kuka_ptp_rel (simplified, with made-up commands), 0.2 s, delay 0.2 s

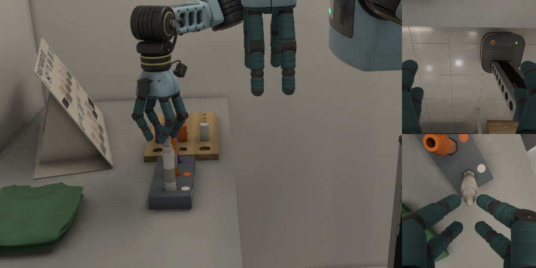R joints 70 7 -77 77 -112 94 100, 475 34 167, 0 2 -100, -84 54 1, 16, tips 19 -16 131, 19 16 131, -19 15 131, -19 -15 131. L joints 114 97 -83 132 -70 115 -51, 292 361 377, 0 0 -100, 0 -100 0, 112, tips 19 66 131, 19 -66 131, -19 -66 131, -19 66 131. Torso joints 792. Base. Camera 362 1048 560, 3 -93 -37, -100 -2 -4

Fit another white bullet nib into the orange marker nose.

R: PTP_REL {A1 0.72, A2 3.18, A3 1.23, A4 3.55, A5 1.30, A6 1.69, A7 0.11}
L: PTP_REL {A1 0.01, A2 -0.06, A3 0.01, A4 0.01, A5 0.03, A6 0.00, A7 0.08}
